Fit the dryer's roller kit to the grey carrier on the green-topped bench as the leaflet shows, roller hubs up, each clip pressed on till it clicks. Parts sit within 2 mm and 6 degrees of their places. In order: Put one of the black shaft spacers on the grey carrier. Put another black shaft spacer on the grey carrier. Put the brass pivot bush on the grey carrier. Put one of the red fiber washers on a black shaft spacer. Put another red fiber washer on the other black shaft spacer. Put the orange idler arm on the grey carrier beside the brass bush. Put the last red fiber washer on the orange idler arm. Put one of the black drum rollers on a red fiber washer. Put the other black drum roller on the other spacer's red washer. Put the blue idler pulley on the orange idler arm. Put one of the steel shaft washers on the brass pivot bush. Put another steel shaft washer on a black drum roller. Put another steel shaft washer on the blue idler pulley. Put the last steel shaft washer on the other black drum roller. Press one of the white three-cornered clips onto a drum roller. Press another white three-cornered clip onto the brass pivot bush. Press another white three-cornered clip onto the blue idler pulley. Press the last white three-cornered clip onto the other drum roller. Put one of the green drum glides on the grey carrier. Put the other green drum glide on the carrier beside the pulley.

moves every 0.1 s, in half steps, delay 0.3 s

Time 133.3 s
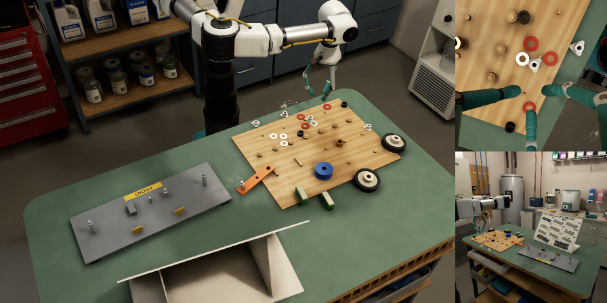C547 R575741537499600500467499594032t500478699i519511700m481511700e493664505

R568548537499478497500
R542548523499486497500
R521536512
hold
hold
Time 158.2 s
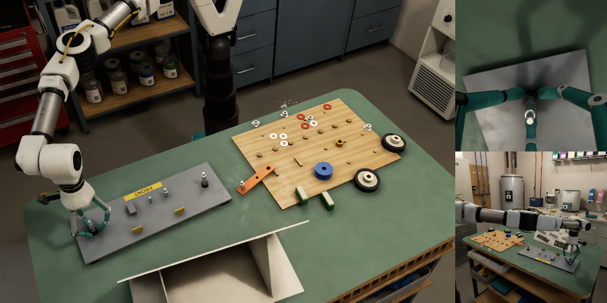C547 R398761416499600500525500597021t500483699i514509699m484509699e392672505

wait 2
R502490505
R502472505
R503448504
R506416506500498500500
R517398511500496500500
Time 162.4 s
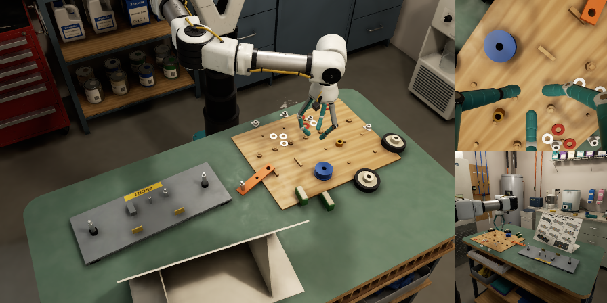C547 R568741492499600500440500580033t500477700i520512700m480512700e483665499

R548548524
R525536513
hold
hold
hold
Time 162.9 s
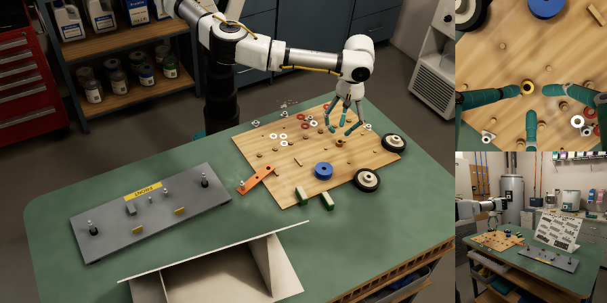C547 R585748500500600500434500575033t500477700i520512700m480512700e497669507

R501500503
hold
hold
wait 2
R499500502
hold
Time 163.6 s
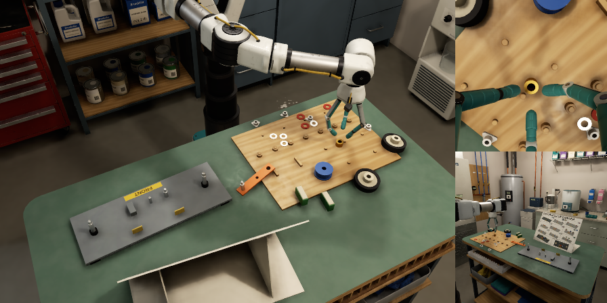C547 R586751500500600500434500575033t500477700i520512700m480512700e497670508

hold
R499510502
R499522502
R499536502
R499542502
R499544502
R499544502502500501500
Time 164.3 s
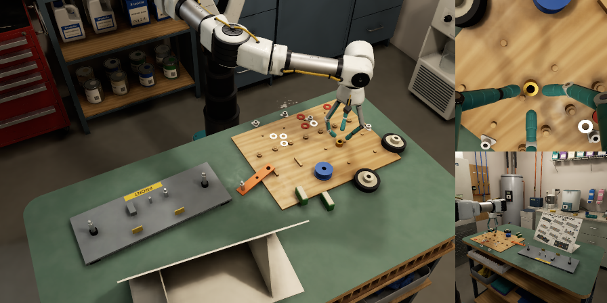C547 R586754500500600500434500575033t500477700i520512700m480512700e497672508

R499534502
R499524502
hold
R501504503
hold
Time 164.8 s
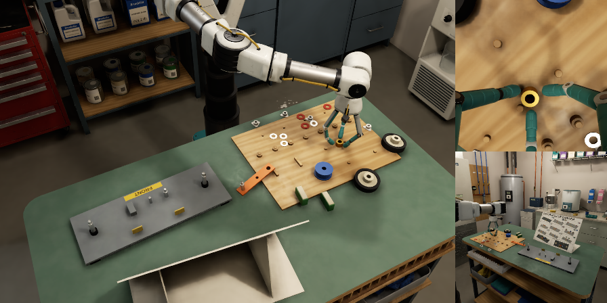C547 R586762500500600501434499575033t500477700i520512700m480512700e498676509

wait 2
Rt500505500i496497500m504497500
hold
Rt500505500i496497500m504497500
Rt500505500i496497500m504498500
Rt500506500i496498500m504498500
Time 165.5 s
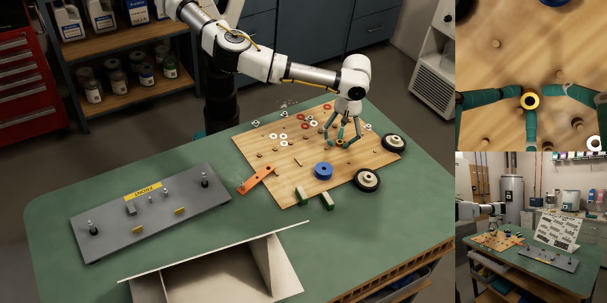C547 R586763500500600501434499575028t500480700i518510700m482510700e498677509

Rt500501500i495498500m505498500
Rt500503498i496498498m504497498
Rt500507497i491494496m509494496
Rt500511496i487492495m512493495
hold
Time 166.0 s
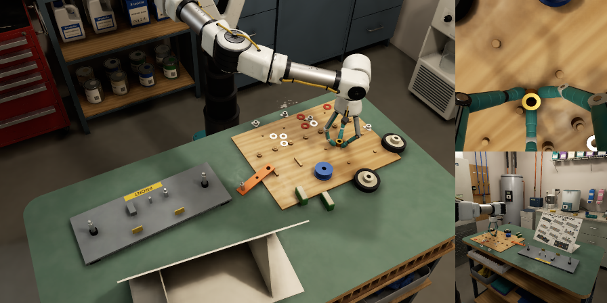C547 R586763500500600501434499575020t500484700i515509700m486509700e498677509

hold
Rm512493495
hold
hold
R499474502
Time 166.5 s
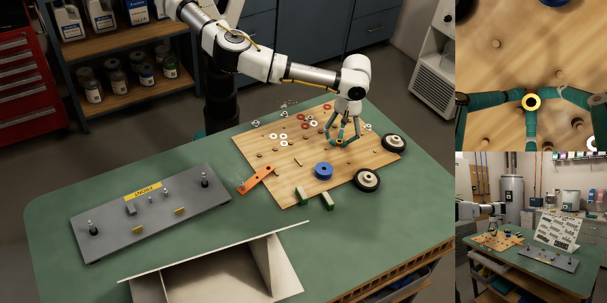C547 R586763500500600501434499575018t500485699i514508699m486508699e498677509

R497448501
R488416498
R472400494
R442398482
R410410469
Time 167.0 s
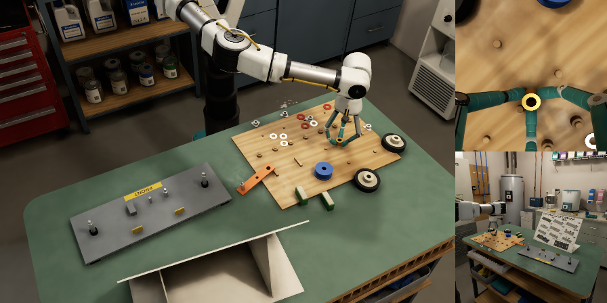C547 R586759499500600500434500575018t500485699i514508699m487508699e497674508

R383432459
R368452453
R360472451501500503500
R357486449
R356494451e362490468
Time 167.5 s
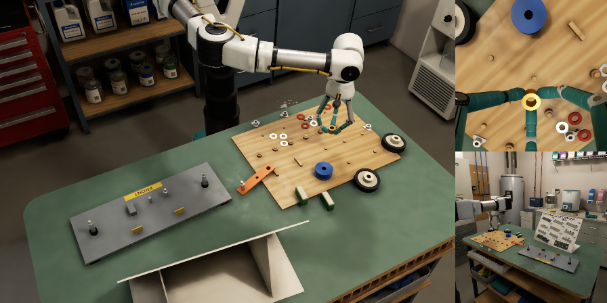C547 R574743495500600500434500575018t500485699i514508699m487508699e484666500

R356498451
R356496451
R358498452
R359498450504500502500
R359498450
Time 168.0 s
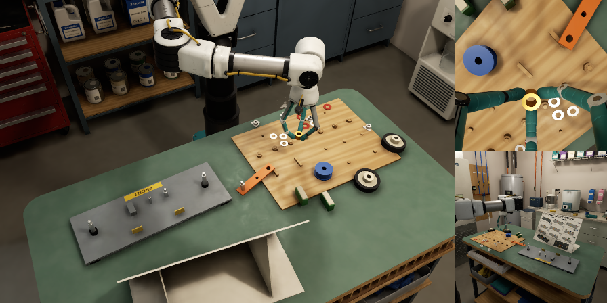C547 R546740485500600500434500575018t500485699i514508699m487508699e457663491

R357498449
R356498451
R356496451
R356496451
R357496449501500503500t500509498i488492495m511492496e393496533
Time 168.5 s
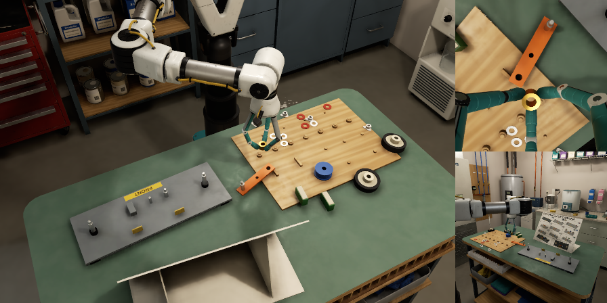C547 R517740474500600501434499575018t500485699i514508699m487508699e430663491

R359498450e397496537
R359498450e403498540
R359498450e408500543
R357500449
R359502450
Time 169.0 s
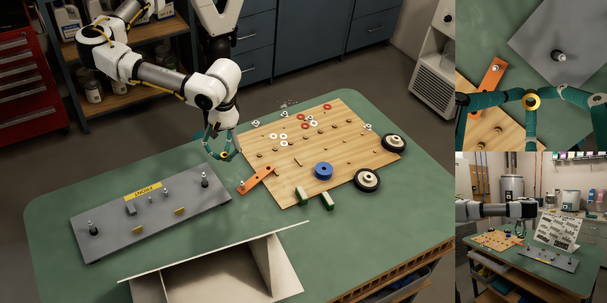C547 R486740463499600502434498575018t500485699i513507699m486507699e403663499

R367508455
R382514461
R410522469
R436526479499500502500
R465522490
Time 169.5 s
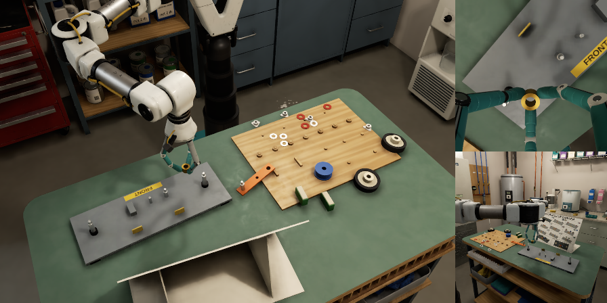C547 R460740454499600502434498575018t500485700i513507699m486507699e390663506

R484512496
hold
hold
hold
hold
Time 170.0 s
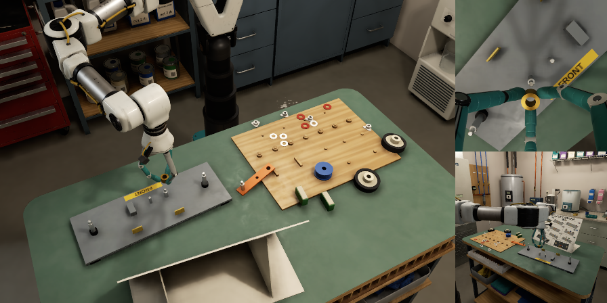C547 R447745449498600502434497575018t500485700i513507699m486507699e385665510

hold
hold
R503496504
R503494504
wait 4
R498510499498500499500
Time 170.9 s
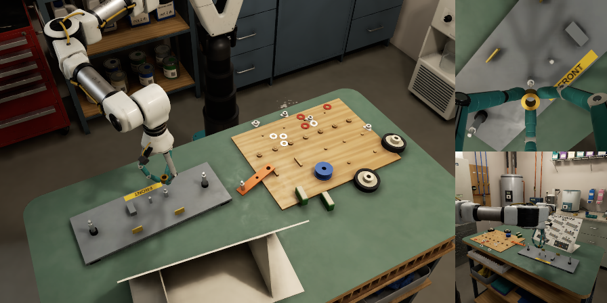C547 R447745449498600502434497575018t500485700i513507699m486507699e385665510

R496522498496500495500
R493532496
R495534497496500495500
R498530499
R499526502496500498500
R501520503
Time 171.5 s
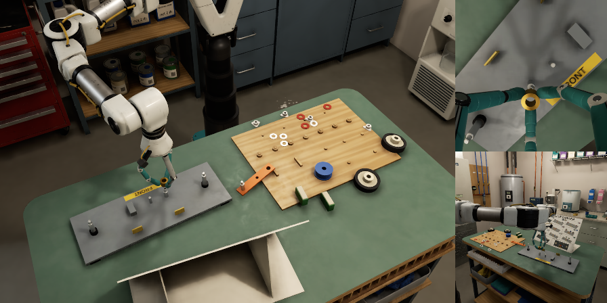C547 R446749448500600500434500575018t500485700i513507699m486507699e384666510

R501518503
R501518503
R501520503
R501524503
R501530503
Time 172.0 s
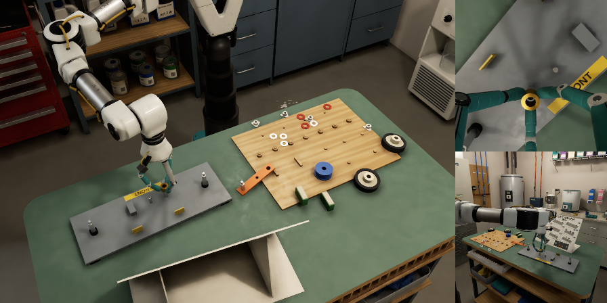C547 R446754447501600499434502575018t500485700i513507699m486507699e383667511

R503530504
R501526503
R501516503
hold
hold
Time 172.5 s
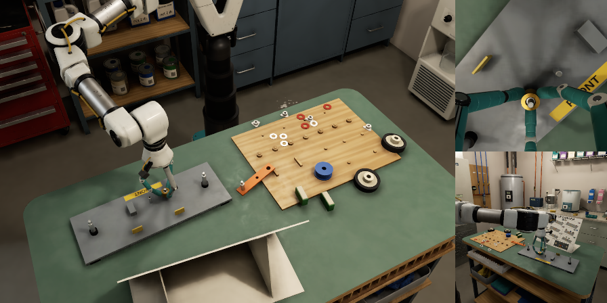C547 R446760447501600499434501575018t500485700i513507699m486507699e384669511

hold
hold
Rt500505498i495496498m506497498
Rt500501500i500500501m500500501
Rt500499500i501501500m499500500
Rt500498500i501501500m499501500
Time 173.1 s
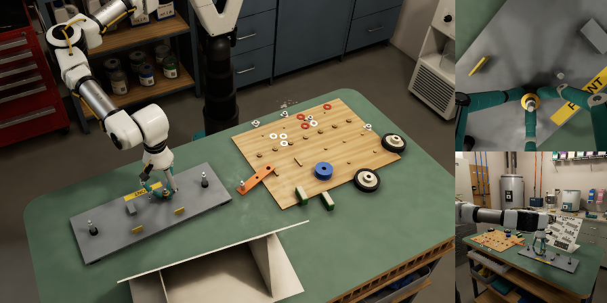C547 R446762447501600499434502575018t500484699i514507699m486507699e384670510

Rt500498500i501501499m498501499
Rt500497500i502501500m498501500
Rt500496500i503502500m497502500
Ri503502500
hold
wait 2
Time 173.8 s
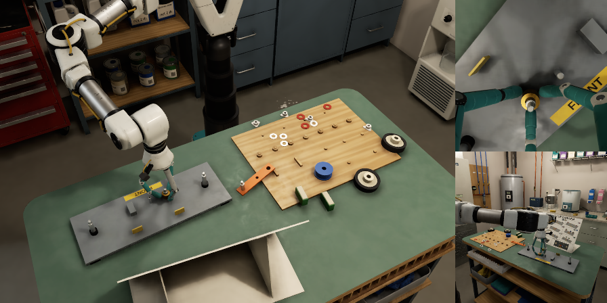C547 R446762447501600499434502575028t500479700i517510699m482510699e384670510

R501494503
R501484503e501490498
R501462503
R508436507500498500500
R516412513500494500500
R537404527500490500500
R565412547499488502500
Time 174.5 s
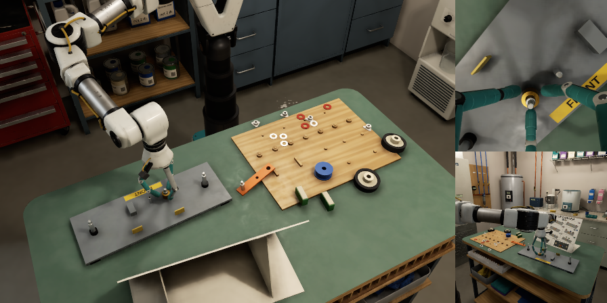C547 R446758447501600499434502575030t500478700i519511699m481510699e384668511

R592432564501486503500
R610452574501484503500
R618472581502484501500
R621482582502484501500e553494465
R622492585500484500500e561494463
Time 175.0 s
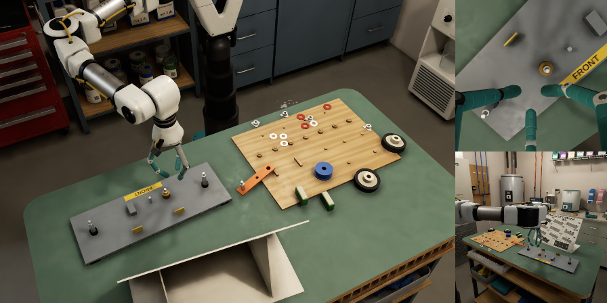C547 R457743454501600499429501570030t500478700i519511699m481510699e385664510

R622494585500484500500e563494464
R622496585500484500500e573500462
R622498585503484499500e580502462
R622498585503484499500e586502463
R622498585502484501500
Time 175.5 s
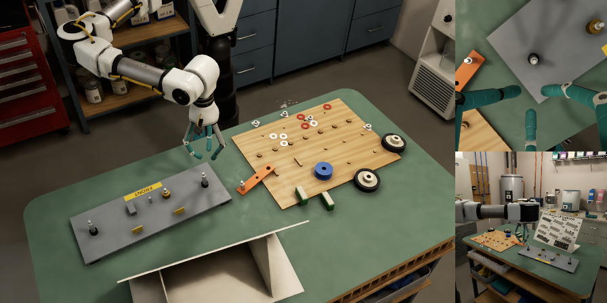C547 R483740471500600499421501561030t500478700i519511699m481510699e399663501

R622496585500484500500
R622498585500482500500
R622498585500482500500
R622498585500484500500
R622498585501484498500
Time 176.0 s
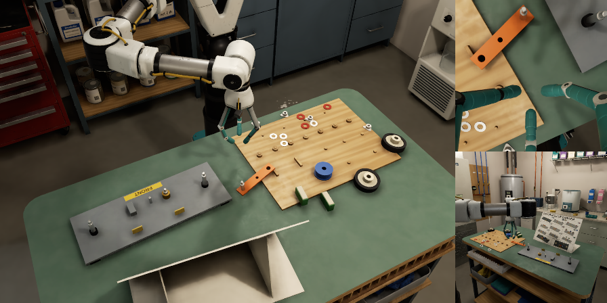C547 R507740488500600499414500551030t500478700i519511699m481510699e419663493

R622498585501484498500e622500494
R620498584501484498500
R620500584500484500500
R622506585500484500500
R620514584500484500500
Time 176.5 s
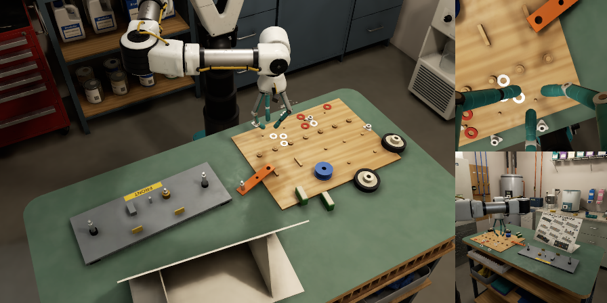C547 R531741504500600500409500541030t500478700i519511699m481510699e444663490

R613524580500484500500
R599536570499486497500
R577546556499488497500
R551552537
R527544522
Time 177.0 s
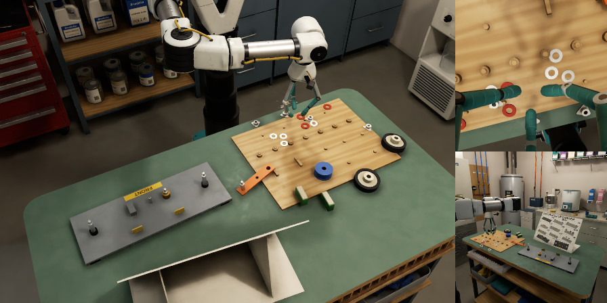C547 R554744519499600500405499531030t500478700i519511699m481510699e470665494

R512530511
hold
R503502504500500500500
hold
hold
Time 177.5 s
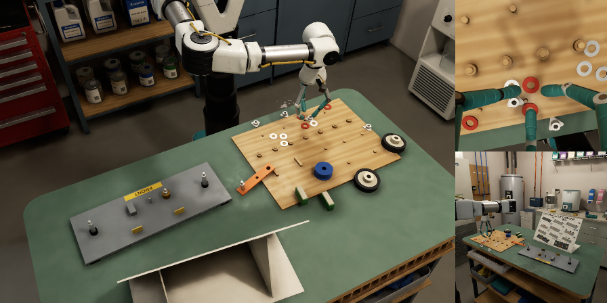C547 R561752523500600500404500528030t500478700i519511699m481510699e477670497

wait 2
R499510502t500502500i499499500m501499500
R497522501t500505499i495497499m505497499
R497536501t500502500i499499500m501500500
R497540501
R499544502
R499544502t500499500
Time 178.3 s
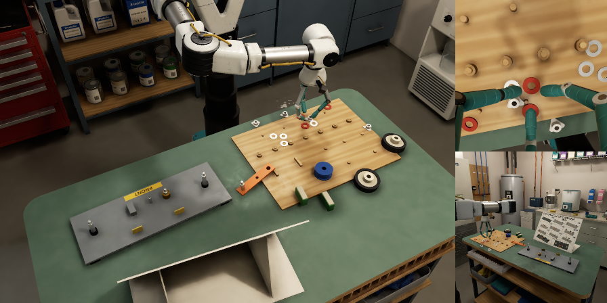C547 R561753523500600500404500528027t500480699i517510699m483510699e477671497

R501536503
R501524503
R501512503
hold
hold
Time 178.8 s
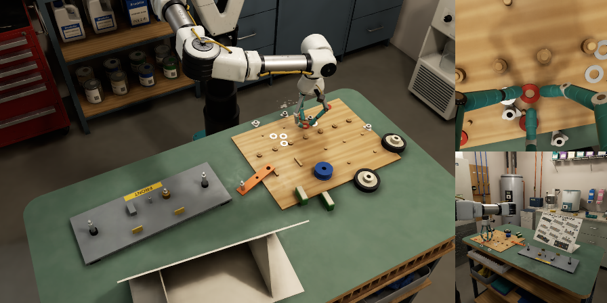C547 R560762523499600500404499528027t500480700i517510699m483510699e477676498

hold
Rt500505500i496498500m504498500
hold
Rt500505500i496498500
Rt500505500i500501500m504498500
Rt500505500m499500500
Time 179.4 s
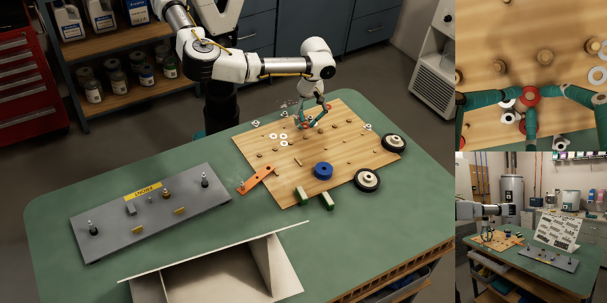C547 R560763523500600500404500528023t500483699i516509699m484509699e477676498

Rt500506500i501500500m499500500
Rt500505500m499500500
R501502503500500500500t500502499i496497499m505497499
Rt500505497i491495497m510494497
Rt500506497i489494496m512493496
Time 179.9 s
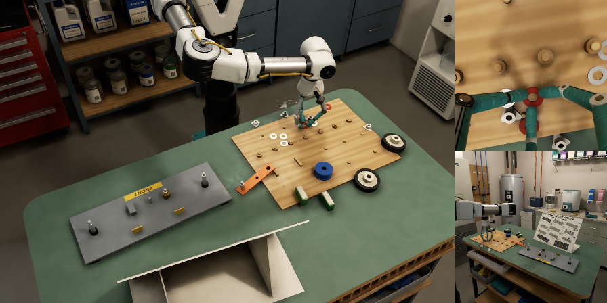C547 R560763523500600500404500528018t500489700i515509699m485509700e477676498

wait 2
R501478503
R499454502
R493422496
R480402487
R456400469
R433406452500500500500
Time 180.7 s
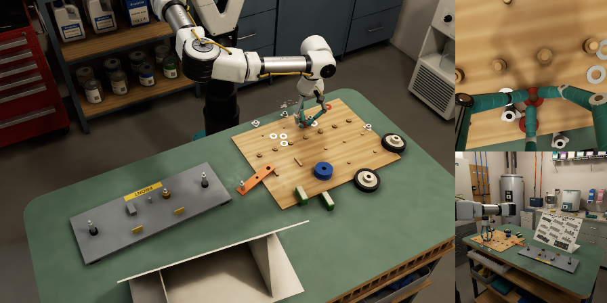C547 R560760523500600500404500528016t500489699i515508699m486507699e476673497

R410428435
R396448423
R389468419e375478479
R387484415
R386492417
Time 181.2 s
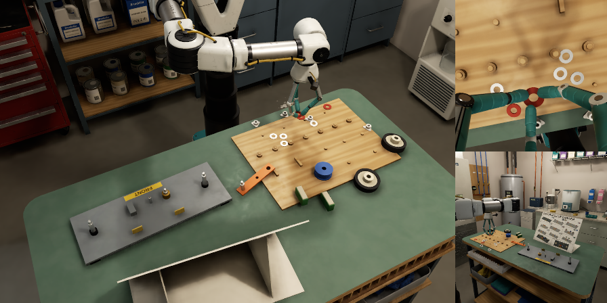C547 R551743516500600500404501528015t500490699i514508699m487507699e465665493

R386496417
R386498417
R385498414
R385498414
R385498414
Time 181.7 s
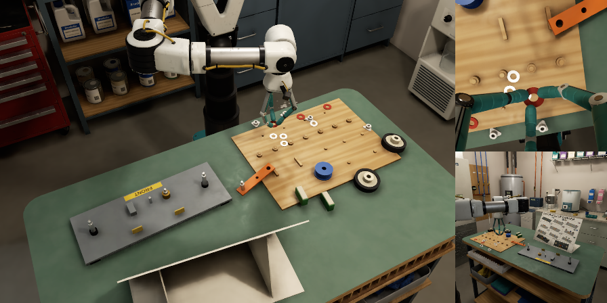C547 R527740498501600500404501528015t500490699i514508699m487507699e435663491

R384498416
R384498416e400496529
R384498416
R386496417
R395498422
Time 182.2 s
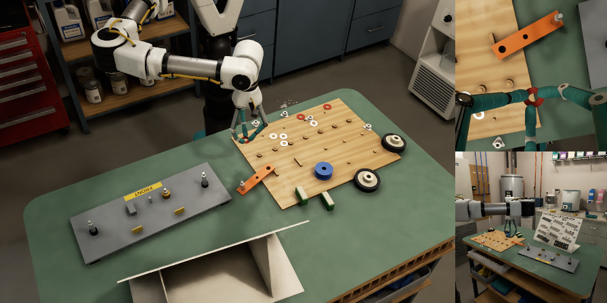C547 R506740482501600500404500528015t500490699i515508699m486507699e418663494

R404498429
R422498443
R440498456
R463496475
R482496488
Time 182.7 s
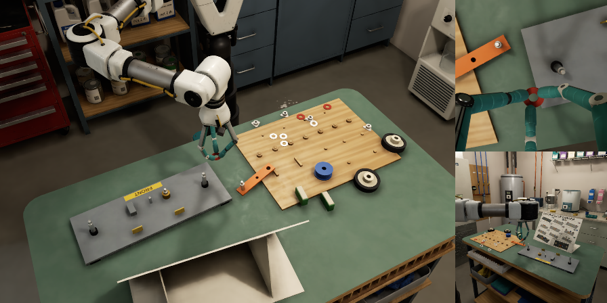C547 R484740466501600500404500528015t500490699i515508699m486507699e402663500

hold
hold
hold
hold
R504508497
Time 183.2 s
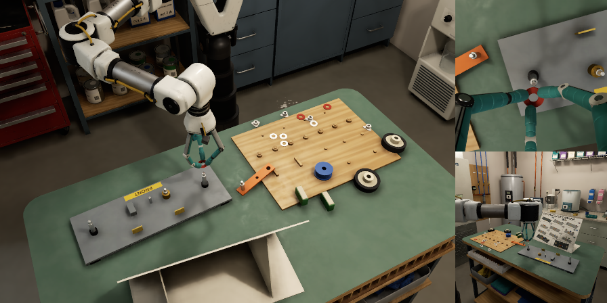C547 R476740460500600500404500528015t500490699i515508699m486507699e397663502

R505520491
R504530489
R503532490
R503528495
R503524499
R502520501
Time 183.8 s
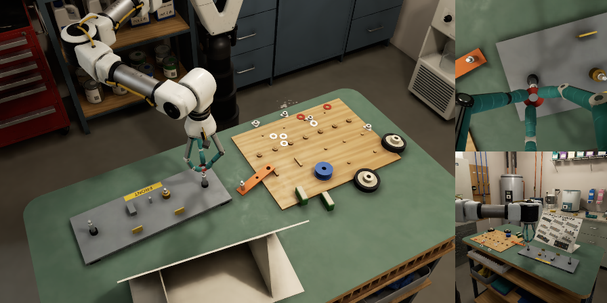C547 R476744458500600500404500528015t500490699i515508699m486507699e399665501

R501520503
R501518503
R501518503
R501522503
R501528503
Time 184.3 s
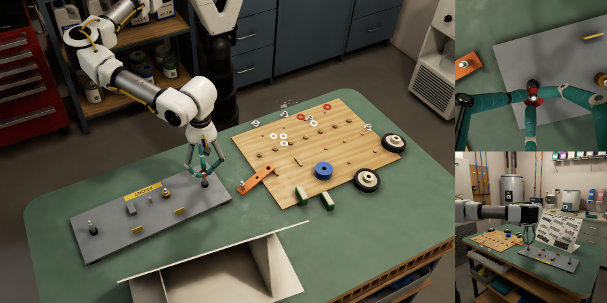C547 R476749457500600500404500528015t500490699i515508699m486507699e399666501

R500536504
R501540503
R501534503
R501526503
R501516503
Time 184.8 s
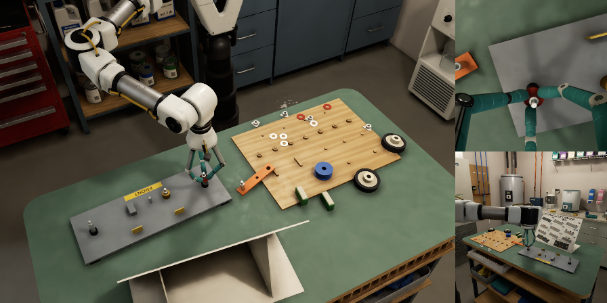C547 R476754457500600500404500528015t500490699i515508699m486507699e400668501

hold
hold
hold
Rt500505498i491495497m510495497
R501498503t500500499i496498498m504498498
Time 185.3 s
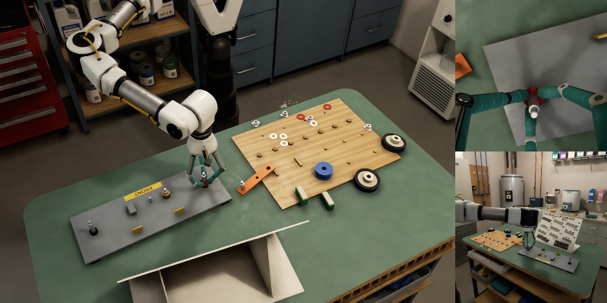C547 R476759457500600500404500528016t500489699i515508699m486507699e400670501

Rt500493501i501501500m499502500
Rt500491501i503502501m497503500
Rt500492501i503503501m496504501
hold
hold
hold
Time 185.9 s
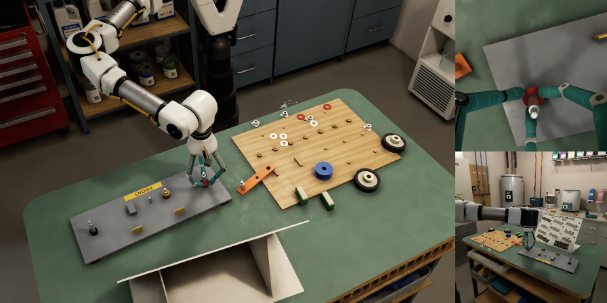C547 R476759457500600500404500528025t500481699i517509700m484509699e400670501

Rm500499500
R501496503
R501484503
R501464503
R505438507
R513414514500498500500
R532412533500494500500
R560426558500490500500e519474490
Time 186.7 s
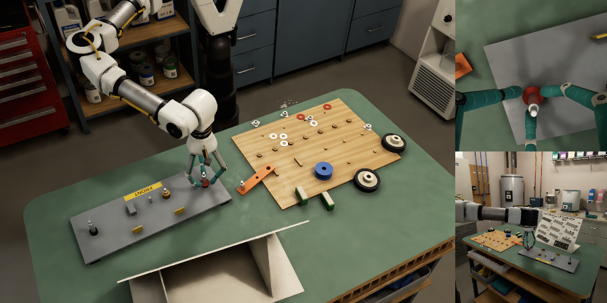C547 R476757457500600500404500528027t500480699i518510700m482510700e400670501

R583450582500486500500e537480482
R598468595500486500500
R604482601500486500500
R604490602500486500500
R604494602500486500500
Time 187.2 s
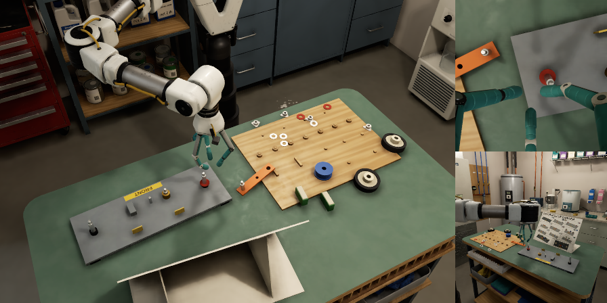C547 R485742466501600500403501523027t500480699i518510700m482510700e404664498

R604496602500484500500
R605498603500484500500
R605498603502484501500e596500479
R604498605502486501500
R604498605500486500500
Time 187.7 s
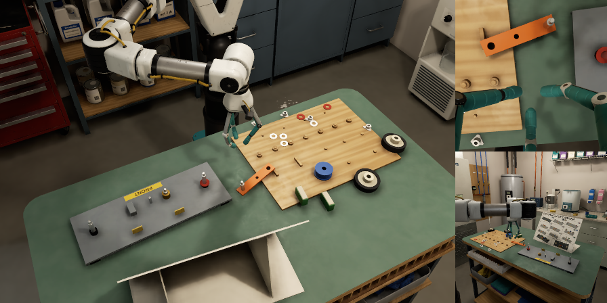C547 R506741485500600499401500513027t500480699i518510700m482510700e420664493

R604498605500486500500
R605498603501484498500
R605498603501484498500
R604500602501484498500
R604506602500486500500
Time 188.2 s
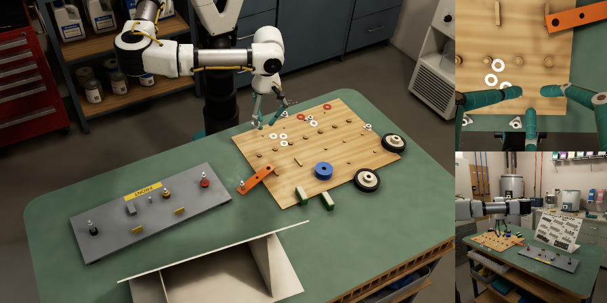C547 R525741503500600500400500504027t500480699i518510700m482510700e438664491

R604514602500486500500
R597524597500486500500
R585538586499486497500
R565546565499490497500
R542552544
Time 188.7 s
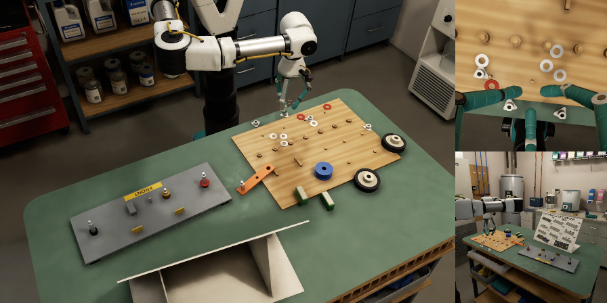C547 R547742525499600500400499493027t500480699i518510700m482510700e468666494

R523544524
R511528513
R503512506500498500500
hold
R501500503
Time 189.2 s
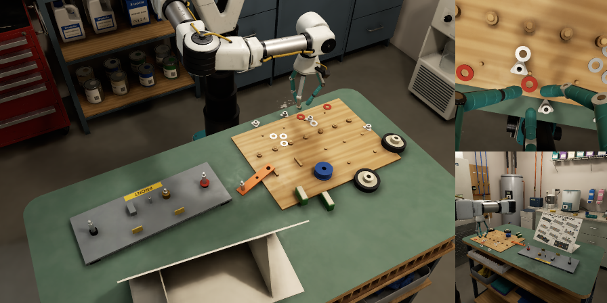C547 R558750535500600500401500488027t500480699i518510700m482510700e478671497

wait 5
R501500503
hold
hold
R499510502
R497522501
R497534501
